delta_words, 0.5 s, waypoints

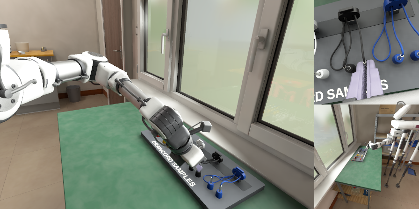R 138 389 458, 49 83 27, 48 0 -87, 4. Base. Camera 452, 1 37 93, 100 -3 0

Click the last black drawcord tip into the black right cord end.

R down 8 tipaway 0 close 3 B500500500
